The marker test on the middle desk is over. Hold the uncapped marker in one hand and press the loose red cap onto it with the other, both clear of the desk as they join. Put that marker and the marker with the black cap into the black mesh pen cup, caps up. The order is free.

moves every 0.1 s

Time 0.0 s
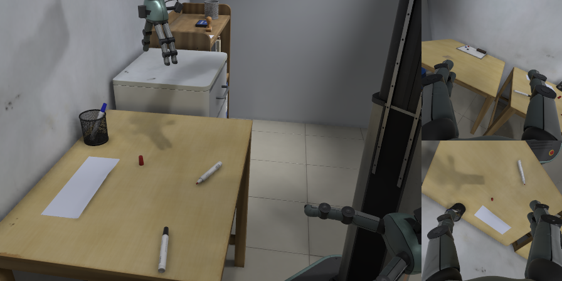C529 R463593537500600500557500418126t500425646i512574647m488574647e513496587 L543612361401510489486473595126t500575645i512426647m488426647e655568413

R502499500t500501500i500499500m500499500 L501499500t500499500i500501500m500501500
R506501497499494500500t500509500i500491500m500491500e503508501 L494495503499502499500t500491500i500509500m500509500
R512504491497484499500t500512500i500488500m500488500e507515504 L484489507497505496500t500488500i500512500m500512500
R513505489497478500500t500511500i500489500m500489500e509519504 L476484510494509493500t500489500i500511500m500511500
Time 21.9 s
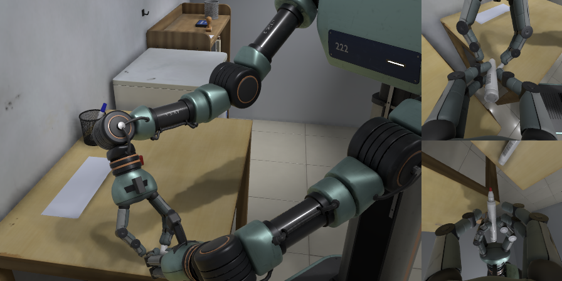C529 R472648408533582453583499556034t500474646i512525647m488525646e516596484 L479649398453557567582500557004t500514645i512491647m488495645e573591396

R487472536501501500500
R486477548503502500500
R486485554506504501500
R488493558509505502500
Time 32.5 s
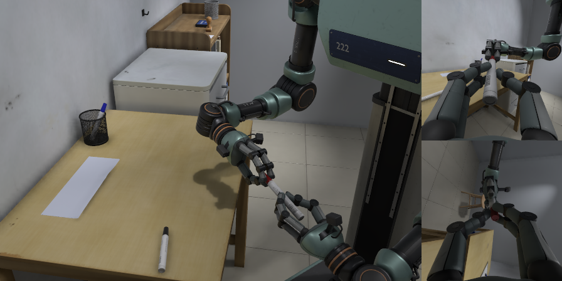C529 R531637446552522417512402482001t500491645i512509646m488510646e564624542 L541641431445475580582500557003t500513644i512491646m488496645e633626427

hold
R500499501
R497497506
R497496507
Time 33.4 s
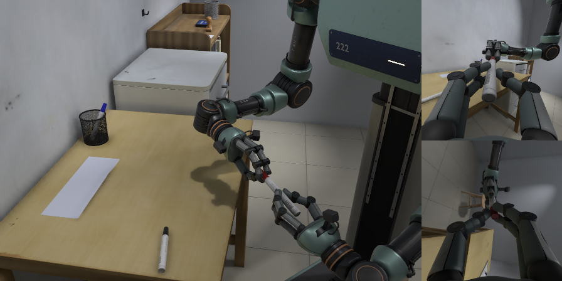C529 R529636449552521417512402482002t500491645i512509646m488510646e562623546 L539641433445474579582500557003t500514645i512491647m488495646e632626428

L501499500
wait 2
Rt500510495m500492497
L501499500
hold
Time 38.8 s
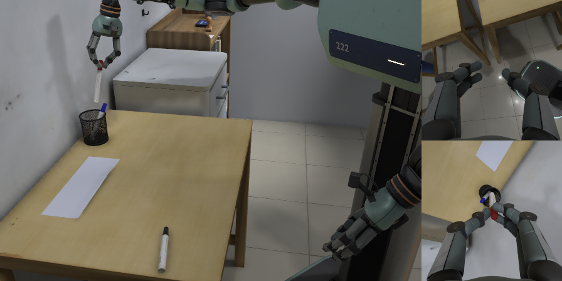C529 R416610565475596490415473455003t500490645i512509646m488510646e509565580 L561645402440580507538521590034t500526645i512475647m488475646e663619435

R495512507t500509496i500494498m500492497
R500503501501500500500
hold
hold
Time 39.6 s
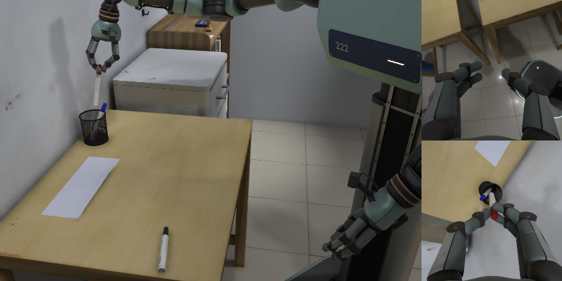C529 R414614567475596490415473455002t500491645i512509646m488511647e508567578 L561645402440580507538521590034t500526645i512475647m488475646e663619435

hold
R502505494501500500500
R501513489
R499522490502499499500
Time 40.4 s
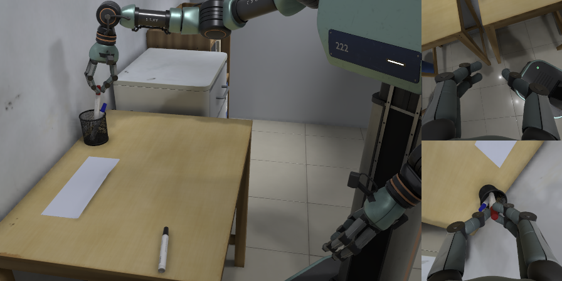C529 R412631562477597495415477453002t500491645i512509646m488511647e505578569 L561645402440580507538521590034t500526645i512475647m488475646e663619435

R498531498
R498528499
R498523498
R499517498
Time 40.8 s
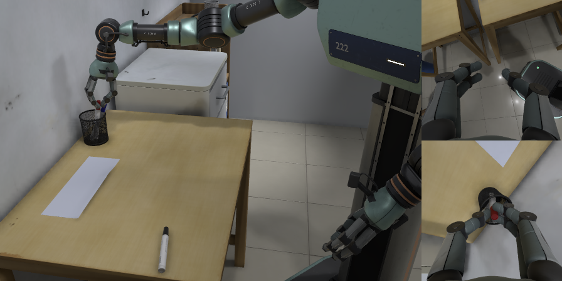C529 R410643562477597495415477453002t500491645i512509646m488511647e504582563 L561645402440580507538521590034t500526645i512475647m488475646e663619435

R501512499
R501507500
R501504500t500506498i500496498m500494498
R500501499t500502499i500498499m500498499
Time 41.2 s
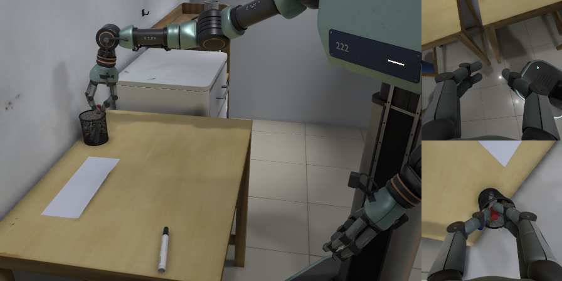C529 R410646562477597495415477453002t500490645i512509646m488511647e503584562 L561645402440580507538521590034t500526645i512475647m488475646e663619435

Rt500499500i500501500m500501500
Rt500498500i500502500m500502500
Rt500497500i500503500m500503500
Rt500496500i500505500m500504500
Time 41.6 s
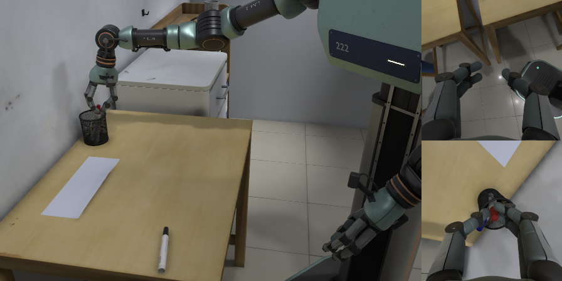C529 R410647561477597495415477453007t500488645i512511646m488513647e503584561 L561645402440580507538521590034t500526645i512475647m488475646e663619435

Rt500487500i500514500m500513500
Rt500487500i500513500m500513500
Rm500509500
Ri500504500m500503500
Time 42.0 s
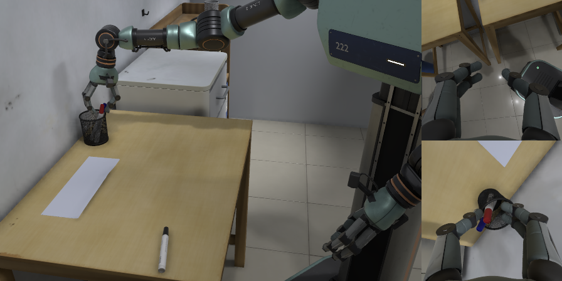C529 R410647561477597495415477453032t500476645i512524646m488525647e503584561 L561645402440580507538521590034t500526645i512475647m488475646e663619435

hold
hold
hold
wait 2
R502497500
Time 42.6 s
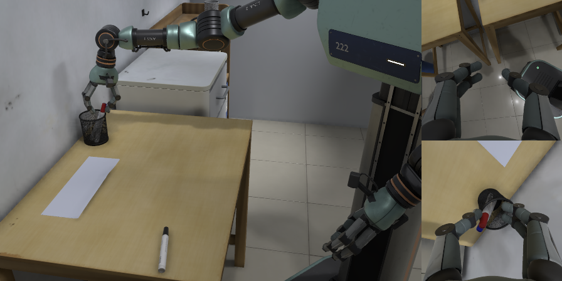C529 R410647561477597495415477453034t500474645i512525646m488525647e503584561 L561645402440580507538521590034t500526645i512475647m488475646e663619435

hold
hold
hold
R504494501
R508487502
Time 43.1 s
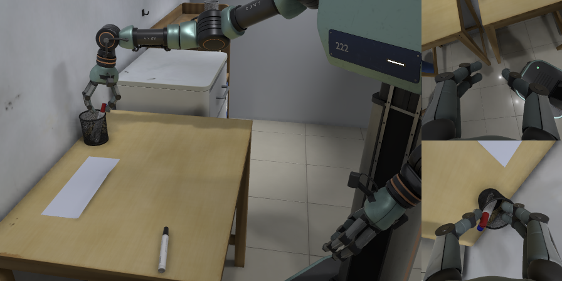C529 R410646562477597495415477453034t500474645i512525646m488525647e504584562 L561645402440580507538521590034t500526645i512475647m488475646e663619435

R510477503
R509471498499498500500
R504479477497490503500
R499492454495481507500
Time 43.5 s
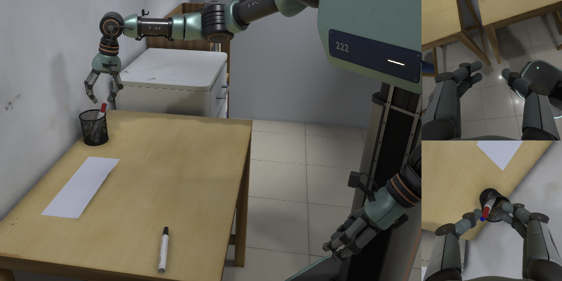C529 R413637559475597492418475448034t500474645i512525646m488525647e507581569 L561645402440580507538521590034t500526645i512475647m488475646e663619435

R495503441494472512500
R493505439493466516500
R493504441493465520500
R494501442494466523500
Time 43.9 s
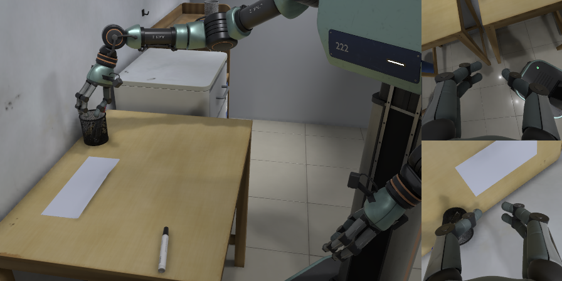C529 R410638536466590473450458424034t500474645i512525646m488525647e509587567 L561645402440580507538521590034t500526645i512475647m488475646e663619435

R496498445495468525500
R497495446496469528500
R497493449497472531500
R498490451498475533500
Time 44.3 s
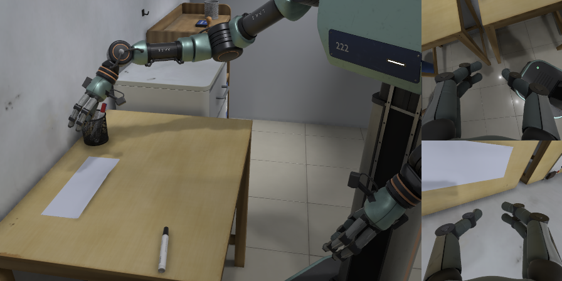C529 R408637509451568445516445418034t500474645i512525646m488525647e512594563 L561645402440580507538521590034t500526645i512475647m488475646e663619435

R499487457500479535500
R499485462502483537500
R499485468504488538500
R499485476506494535500
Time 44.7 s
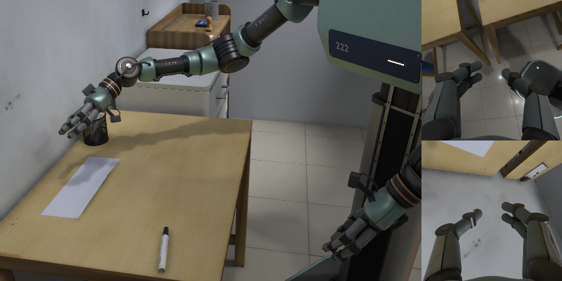C529 R406631492439540432560467427034t500474645i512525646m488525647e517601559 L561645402440580507538521590034t500526645i512475647m488475646e663619435

R497484481503502532500
R495482486498510527500
R495485492494514519500
R497490498493511509500
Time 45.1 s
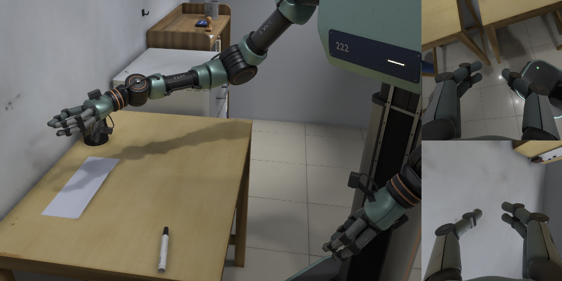C529 R404624486423515438562490422034t500474645i512525646m488525647e522608553 L561645402440580507538521590034t500526645i512475647m488475646e663619435

R499496502492508501500
R500496502492506499500
R500497502491506498500
R500497501491506498500
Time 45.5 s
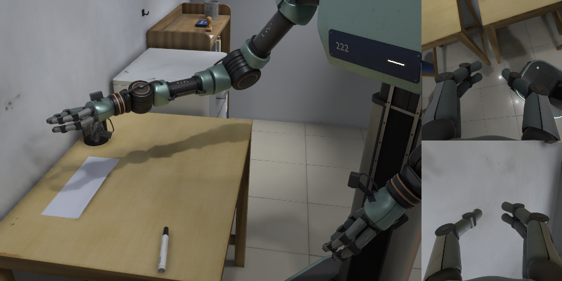C529 R403622487415506447551480416034t500474645i512525646m488525647e524610551 L561645402440580507538521590034t500526645i512475647m488475646e663619435

R500496501492505499500
R500495501492505499500
R499497504488509497500
R499500509479516494500
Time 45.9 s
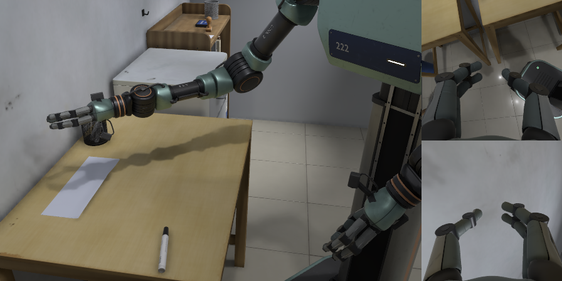C529 R402621488411501455542467416034t500474645i512525646m488525647e525612549 L561645402440580507538521590034t500526645i512475647m488475646e663619435

R499502513479522493500
R502509515492525494500
R504513515506525494500
R508518513516521492500
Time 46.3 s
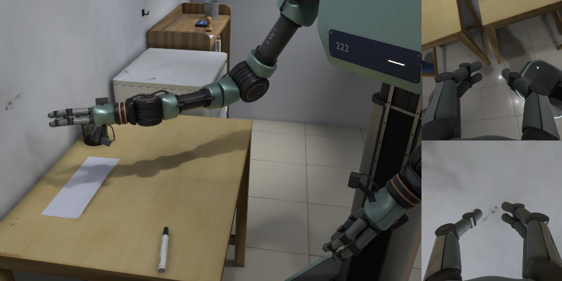C529 R402625495401505488508453412034t500474645i512525646m488525647e529617540 L561645402440580507538521590034t500526645i512475647m488475646e663619435

R511521509523517488500
R514525504527513483500
R518527498529509478500
R523529493529505474500
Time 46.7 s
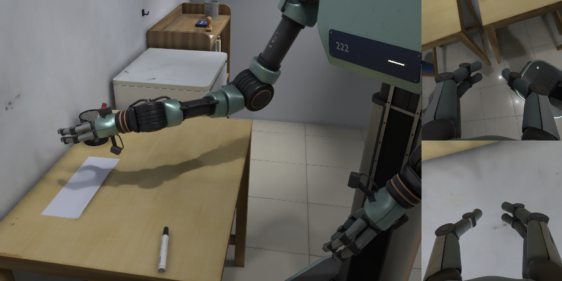C529 R407637498405528513483489402034t500474645i512525646m488525647e531619530 L561645402440580507538521590034t500526645i512475647m488475646e663619435

R527528486527499470500
R529527480525493468500
R532524475523488467500
R534522471520484468500
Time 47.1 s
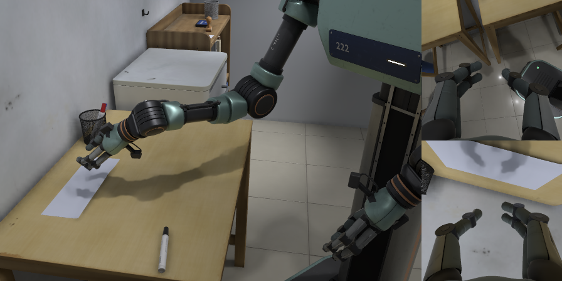C529 R420650490423560523496532405034t500474645i512525646m488525647e532619519 L561645402440580507538521590034t500526645i512475647m488475646e663619435

R537518467517479468500
R539514465515476468500
R539510464512473471500
R541507463509471472500
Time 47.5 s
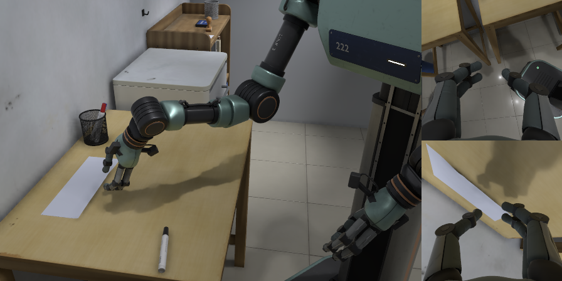C529 R435657477447582519538544419034t500474645i512525646m488525647e532618508 L561645402440580507538521590034t500526645i512475647m488475646e663619435

R541504464506469474500
R542501464504467475500
R542499465503466476500
R543497465501465478500
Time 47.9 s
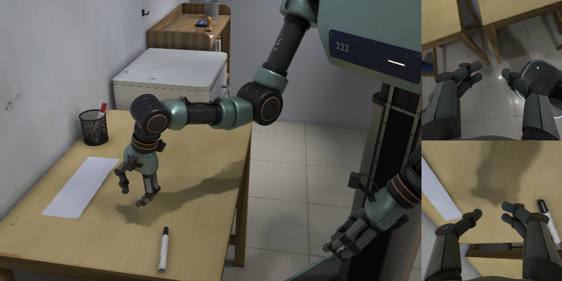C529 R456659459478597508588523458034t500474645i512525646m488525647e532615499 L561645402440580507538521590034t500526645i512475647m488475646e663619435

R542498466498464480500
R538502471497469483500
R526511481498480489500
R515516489499490494500
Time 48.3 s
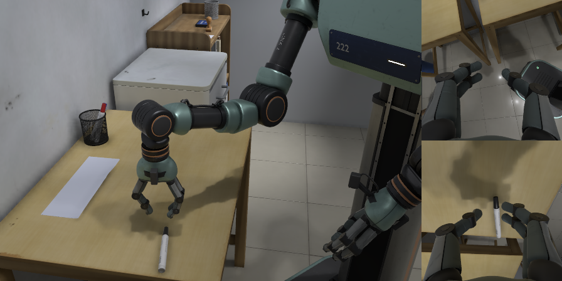C529 R471659447500600501600500497034t500474645i512525646m488525647e534613493 L561645402440580507538521590034t500526645i512475647m488475646e663619435

R506511496
hold
hold
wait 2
R500500501
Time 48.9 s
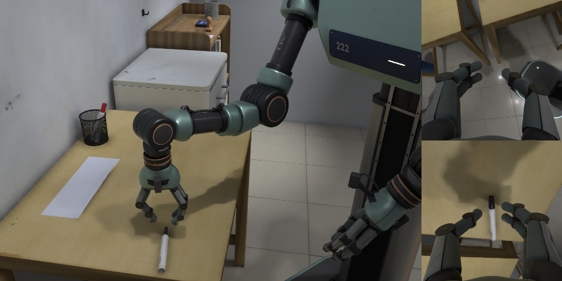C529 R473663445503600501600497502034t500474645i512525646m488525647e535613492 L561645402440580507538521590034t500526645i512475647m488475646e663619435

hold
R500500501
hold
R500499501
hold
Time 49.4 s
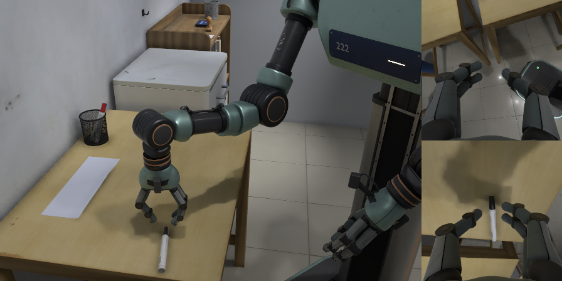C529 R473664445503600501600497502034t500474645i512525646m488525647e534613493 L561645402440580507538521590034t500526645i512475647m488475646e663619435

R500501501
R501509500499499500500t500504499i500497499m500497499
R502517499t500503500i500497500m500497500
R502520499t500504499i500497500m500496499
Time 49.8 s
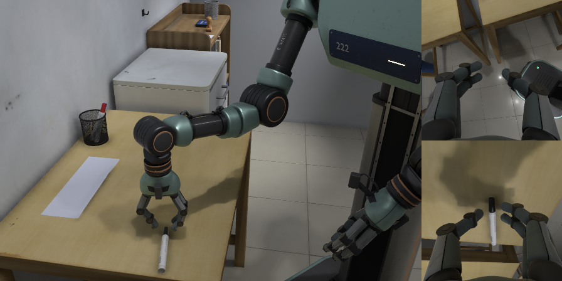C529 R473669445503600500600497503029t500477645i512523646m488523646e535614493 L561645402440580507538521590034t500526645i512475647m488475646e663619435

R501518499t500500501i500501501m500500501
R500515500t500502500i500499500m500498500
R500509501t500499500m500500501
R500504501i500499500m500499500
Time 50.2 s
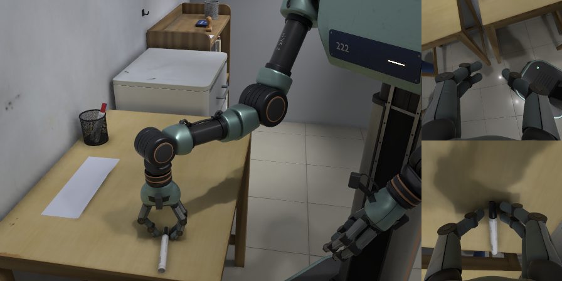C529 R473675444503600500600497503027t500478645i512522646m488522647e534613493 L561645402440580507538521590034t500526645i512475647m488475646e663619435

hold
Rt500498501
Rt500503501i500495500m500495500
hold
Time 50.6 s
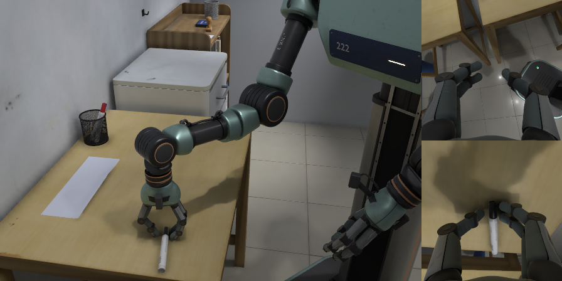C529 R473675444502600500600498503024t500479645i512520646m488520647e534613493 L561645402440580507538521590034t500526645i512475647m488475646e663619435

Rt500503501i500495500m500495500
Rt500504500i500495500m500494500
Rt500505500i500495500m500494500
Rt500505500i500495500m500494500
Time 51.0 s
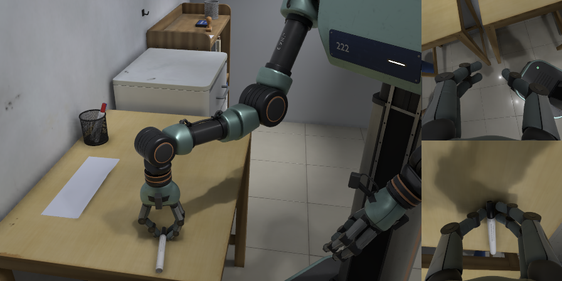C529 R473674444502600500600498503014t500482646i512514647m488513647e534613493 L561645402440580507538521590034t500526645i512475647m488475646e663619435

Rt500505500i500495500m500494500
Rt500501500i500495500m500499500
R503502501i500498500m500500499
Rt500506498i500498499m500495498
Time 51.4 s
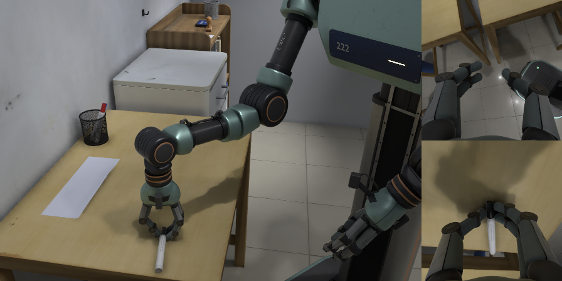C529 R473674444502600500600498503012t500482646i512511647m488512647e534613493 L561645402440580507538521590034t500526645i512475647m488475646e663619435

Rt500511496i500495497m500491496
Rt500515494i500491496m500488496
hold
hold
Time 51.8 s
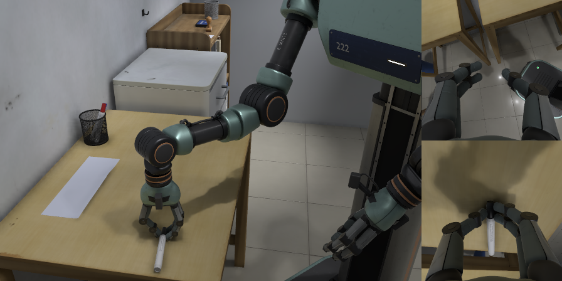C529 R473675444502600500600498503009t500484645i512511646m488511647e534613493 L561645402440580507538521590034t500526645i512475647m488475646e663619435

R499488499500500500500
R495472497499500501500
R490454499499500503500
R487447507500501505500
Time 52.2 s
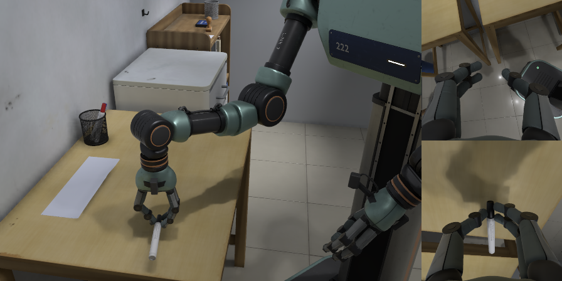C529 R470661444499600499600501503009t500485645i512511646m488511647e533613492 L561645402440580507538521590034t500526645i512475647m488475646e663619435

R480454529502503509500
R476470551505504512500
R475487566508504514500
R477499570510503515500
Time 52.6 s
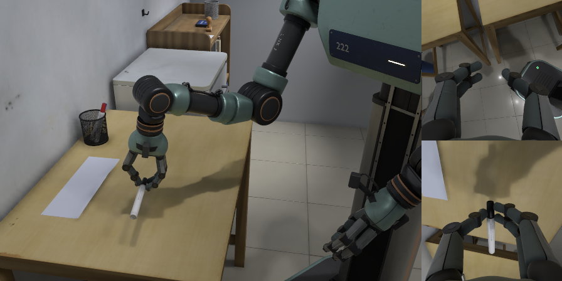C529 R459650465481598507598519498009t500485645i512511646m488511647e532616502 L561645402440580507538521590034t500526645i512475647m488475646e663619435

R480504573511502515500
R482504572513500515500
R484502571514497515500
R486500571516495515500
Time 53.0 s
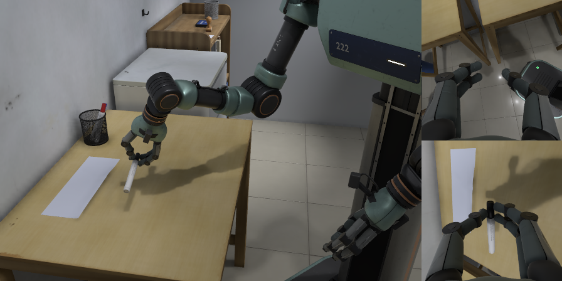C529 R450652497460588524591540506009t500485645i512511646m488511647e535621524 L561645402440580507538521590034t500526645i512475647m488475646e663619435

R485494572518492516500
R484488570519489516500
R480481567522486516500
R476476563525483516500
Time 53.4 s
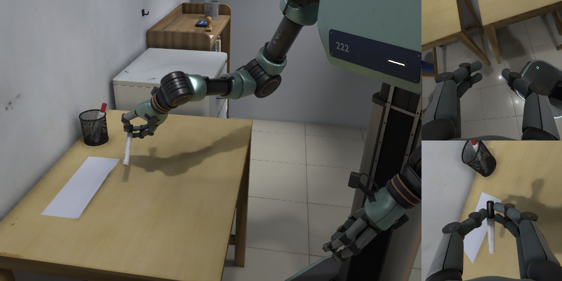C529 R442645526435566538576554535009t500485645i512511646m488511647e539617552 L561645402440580507538521590034t500526645i512475647m488475646e663619435

R469472558528481515500
R464469555530480513500
R460468549529482510500
R456467546529484508500
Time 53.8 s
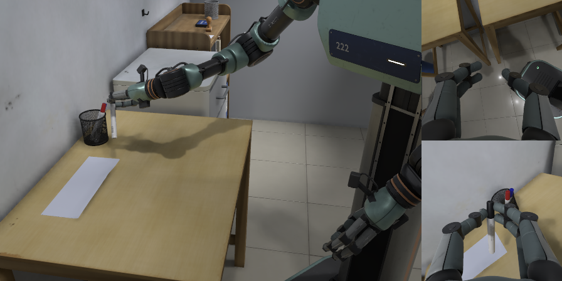C529 R427634547417539539554544572009t500485645i512511646m488511647e535601576 L561645402440580507538521590034t500526645i512475647m488475646e663619435

R455464545528487507500
R456462544527488506500
R461464539525490504500
R465467535524491504500
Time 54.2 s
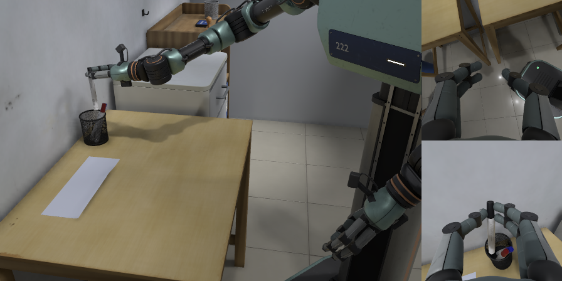C529 R405616567407515533535510593009t500485645i512511646m488511647e526584585 L561645402440580507538521590034t500526645i512475647m488475646e663619435

R476482524518493503500
R487499513510496501500
R496503505505498500500
R500500501
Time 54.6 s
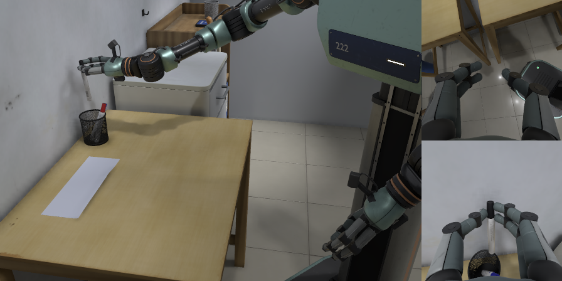C529 R399615572405509529529498596009t500485645i512511646m488511647e525583584 L561645402440580507538521590034t500526645i512475647m488475646e663619435

hold
R502499500
R502501500
R502508498m500488495
R502517497
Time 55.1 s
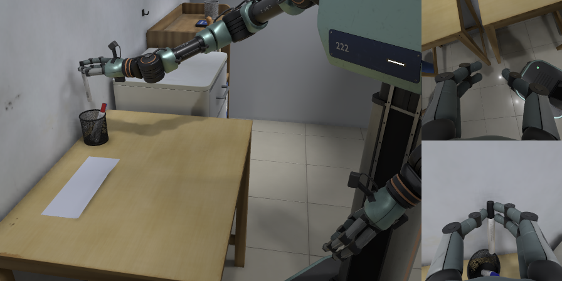C529 R400617572405509529529497596009t500485645i512511646m488511647e525585583 L561645402440580507538521590034t500526645i512475647m488475646e663619435

R503524497
R504527498499500501500
R504529499
R504529500
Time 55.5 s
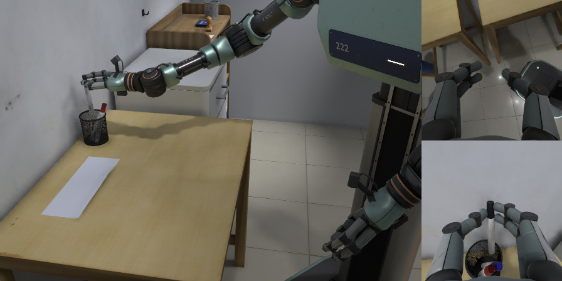C529 R400629571405509529529499596009t500485645i512511646m488511647e528596576 L561645402440580507538521590034t500526645i512475647m488475646e663619435

R505530501
R505529501
R505528501
R504524501
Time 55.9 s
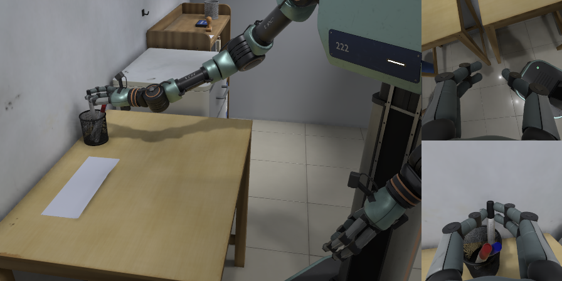C529 R402642572405509529529499596009t500485645i512511646m488511647e529603569 L561645402440580507538521590034t500526645i512475647m488475646e663619435

R504519500
R503513500t500509496i500494497m500491496
R502506500t500503499i500498499m500497499
R502501500t500499500i500501500m500501500
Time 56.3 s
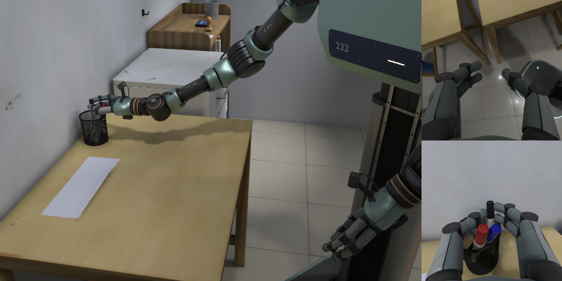C529 R403649572405509529529498596010t500484645i512511646m488511647e528606564 L561645402440580507538521590034t500526645i512475647m488475646e663619435

Rt500498500i500502500m500502500
Rt500497500i500503500m500503500
Rt500496500i500504500m500504500
Rt500490500i500512501m500513500
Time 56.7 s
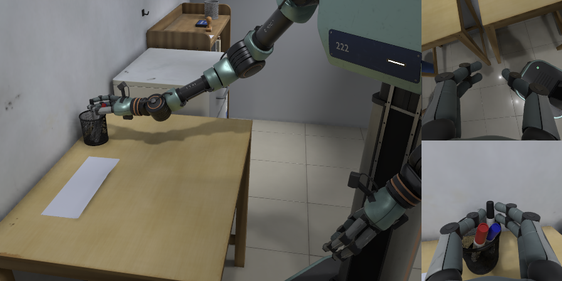C529 R403649572405509529529499596016t500481646i512514646m488514647e528606564 L561645402440580507538521590034t500526645i512475647m488475646e663619435

Rt500493500
Rt500496500i500508500m500508499
hold
hold
